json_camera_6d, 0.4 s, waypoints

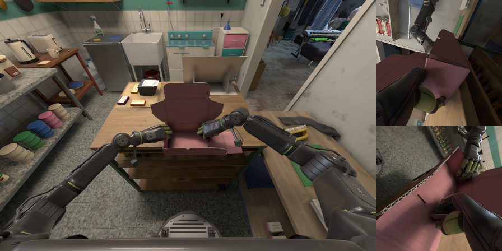R 116 61 685, 6 38 92, -100 9 3, 15, tips 12 42 123, 24 53 119, 3 90 123, -13 91 122, -27 83 109. L -115 57 669, 30 3 95, -92 27 28, 11, tips 15 -33 123, 21 -58 124, 4 -60 124, -13 -62 123, -26 -69 109. Base. Head 0 48. Camera 564, 0 -67 -74
{"right": {"position": [0.116, 0.061, 0.685], "rotation": [0.076, 0.922, -0.380, -0.995, 0.093, 0.028], "gripper": 0.015, "thumb": [0.012, 0.042, 0.123], "index": [0.024, 0.053, 0.119], "middle": [0.003, 0.090, 0.123], "ring": [-0.013, 0.091, 0.122], "little": [-0.027, 0.083, 0.109]}, "left": {"position": [-0.115, 0.057, 0.669], "rotation": [0.248, 0.962, -0.112, -0.921, 0.270, 0.282], "gripper": 0.011, "thumb": [0.015, -0.033, 0.123], "index": [0.021, -0.058, 0.124], "middle": [0.004, -0.060, 0.124], "ring": [-0.013, -0.062, 0.123], "little": [-0.026, -0.069, 0.109]}, "base": [0.000, 0.000, 0.000], "head": [0.000, 0.838]}

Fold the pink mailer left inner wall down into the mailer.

{"right": {"position": [0.120, 0.073, 0.698], "rotation": [0.086, 0.913, -0.400, -0.992, 0.116, 0.051], "gripper": 0.000, "thumb": [0.016, 0.056, 0.117], "index": [0.022, 0.047, 0.117], "middle": [0.003, 0.091, 0.125], "ring": [-0.012, 0.091, 0.122], "little": [-0.027, 0.084, 0.109]}, "left": {"position": [-0.115, 0.053, 0.668], "rotation": [0.273, 0.958, -0.092, -0.899, 0.287, 0.331], "gripper": 0.000, "thumb": [0.016, -0.044, 0.120], "index": [0.021, -0.056, 0.123], "middle": [0.004, -0.061, 0.124], "ring": [-0.012, -0.058, 0.121], "little": [-0.028, -0.066, 0.109]}, "base": [0.000, 0.000, 0.001], "head": [0.001, 0.835]}
